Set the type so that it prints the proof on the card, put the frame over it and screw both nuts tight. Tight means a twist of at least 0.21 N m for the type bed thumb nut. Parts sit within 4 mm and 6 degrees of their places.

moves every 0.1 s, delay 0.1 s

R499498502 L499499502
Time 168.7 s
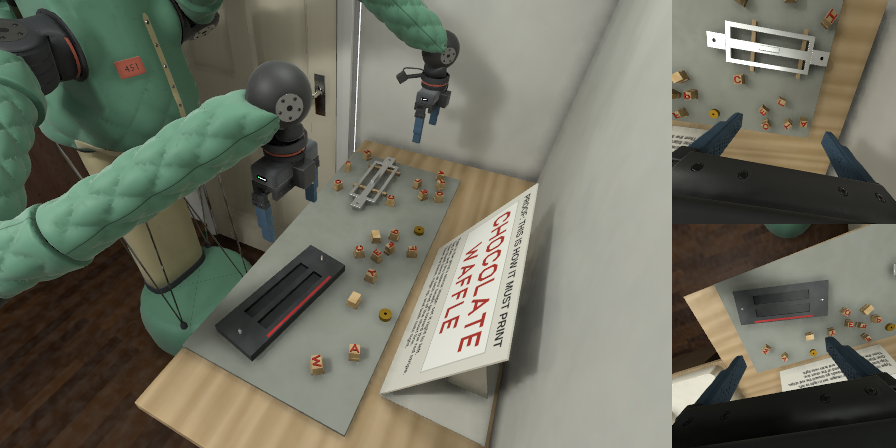C543 R483608369500600500552500585110e372600332 L564629484499600500552500585110e462499468

R500496502 L499497502
R500491502e504495502 L499492501e507503498
R500484502e504487502 L500484501e507495498
R499478502e504482502 L500478502e507490498
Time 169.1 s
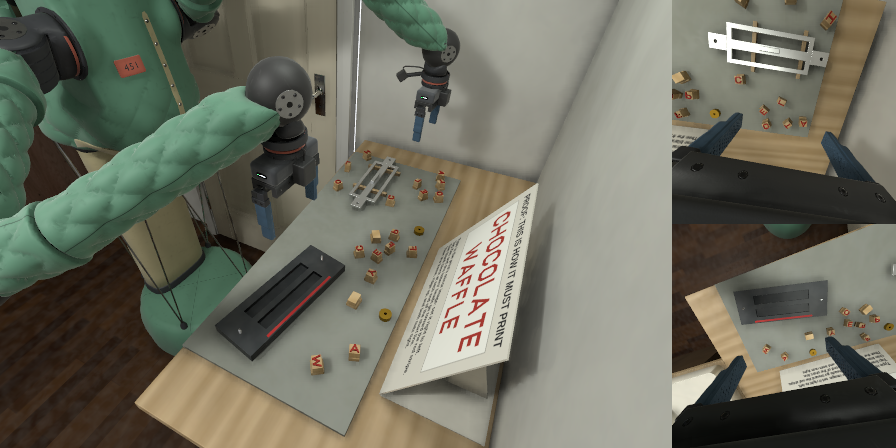C543 R483607369500600500552500585110e373599332 L564628484499600501552500585110e461498468

R499474502e505480502 L499474502e505488497
R499473501e505479502 L499474502e505488497
R500476501e505480502 L500476502e507489497
R500478502e504481502 L500478502e507490498
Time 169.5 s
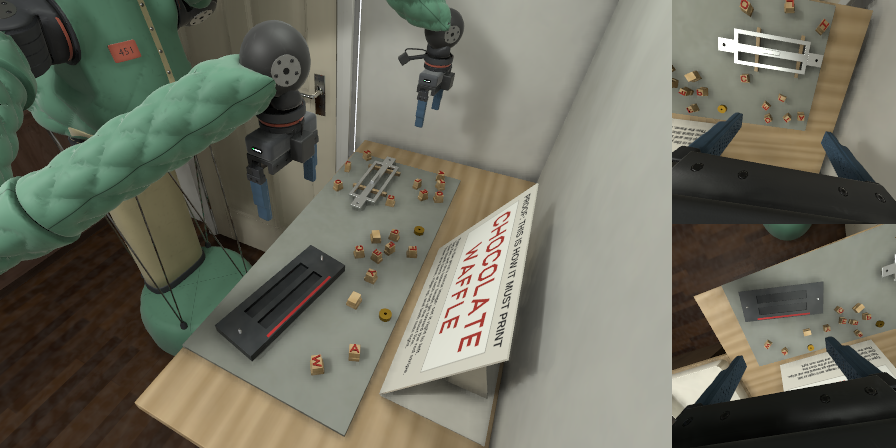C543 R483597369500600500552500585110e373589332 L564618484499600500552500585110e461489468

R500479502e504482502 L500480501e507490498
R499479502e504483502 L500480501e507490498
R499479502e504483502 L499480502e507490497
R499478502e504482502 L499478502e507490497
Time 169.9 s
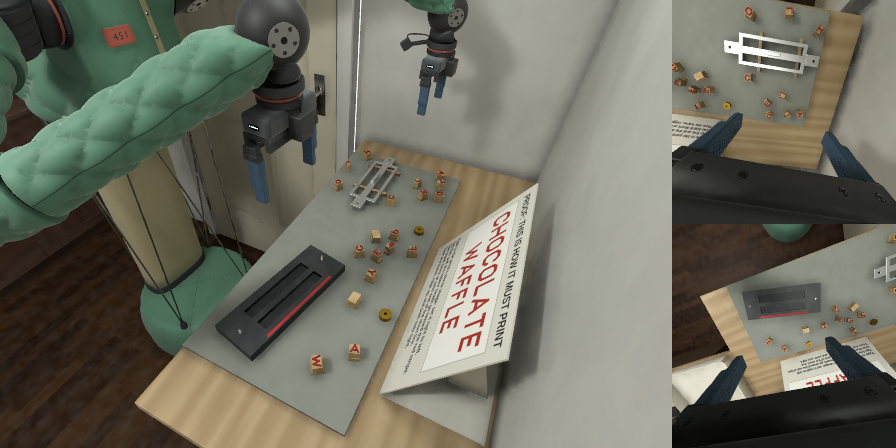C543 R483587369500600500552500585110e373580332 L564608484499600501552500585110e461480468

R500476502e505480502 L499476502e507488498
R500477502e505481502 L499478502e507489498
R499479502e504482502 L500480502e508491497
R499482502e503483502 L500483502e510492497
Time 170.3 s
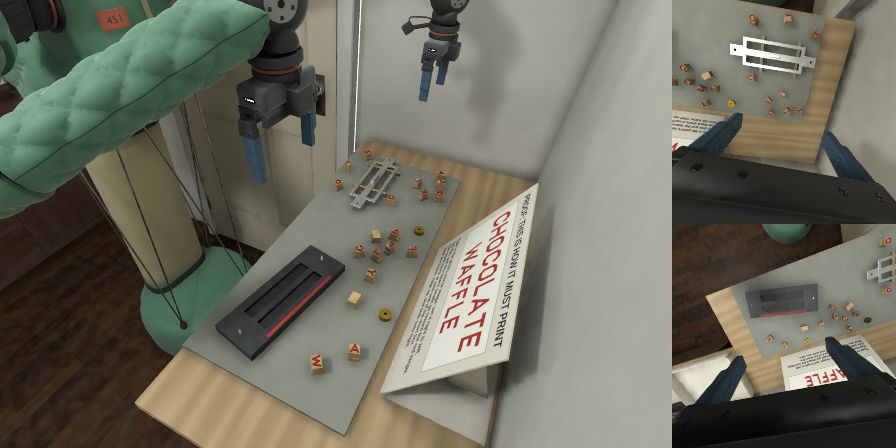C543 R483578369500600500552500585110e373572332 L564599484499600500552500585110e461471468

R500489502e503489502 L500489502e510497498
hold
hold
hold
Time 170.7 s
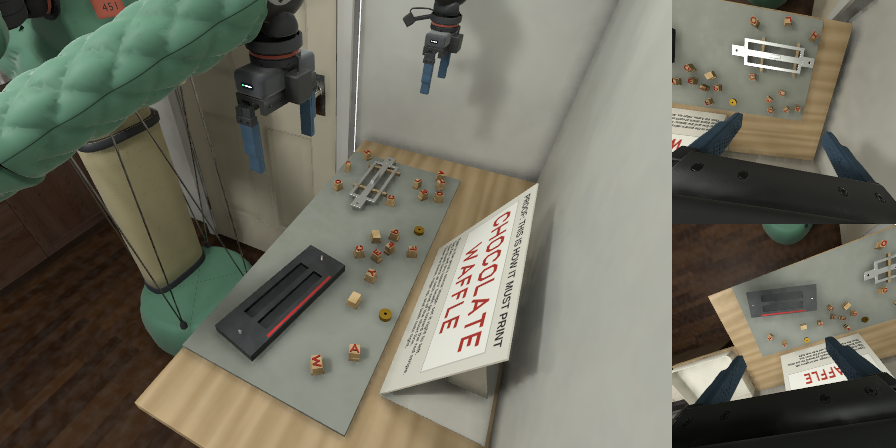C543 R483575369500600500552500585110e372566332 L564596484499600500552500585110e462465468

hold
hold
hold
B501496502
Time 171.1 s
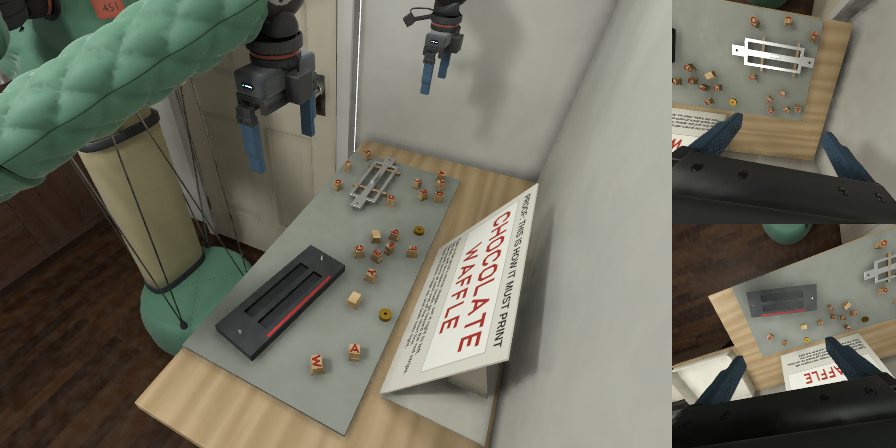C543 R483575369500600500552500585110e372566332 L564596484499600501552500585110e461465468

B502492505
B503487508
B504482510
B505477513
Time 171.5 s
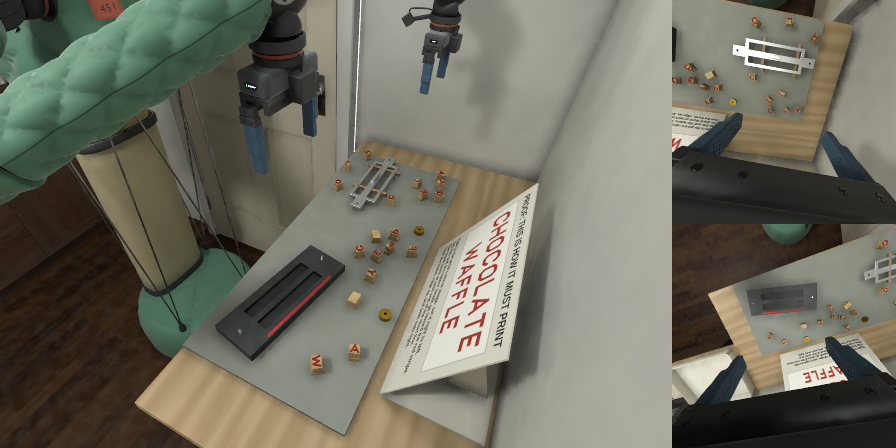C543 R484574368500600500551500586110e373566329 L563596484499600500551500586110e461466467

B506473515
B507469518
B508465521
B509462523
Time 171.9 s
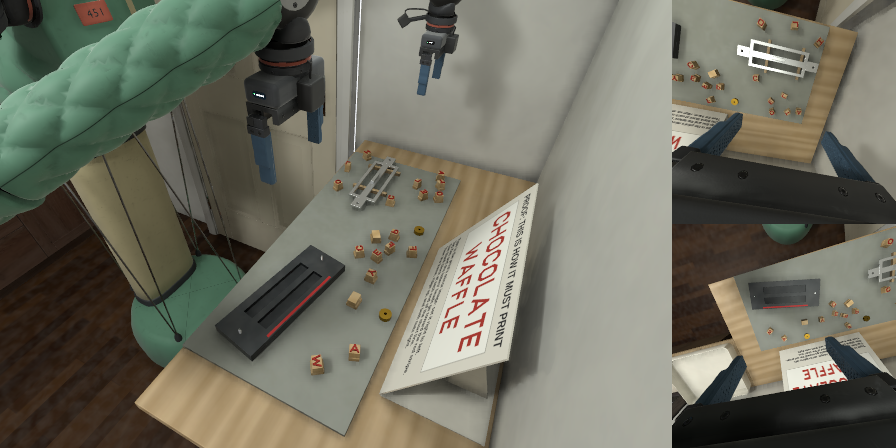C543 R487575362500600500547500589110e378566319 L560595482499600501546500589110e459466461

B510458524
B510455525
B511451528
B512451529
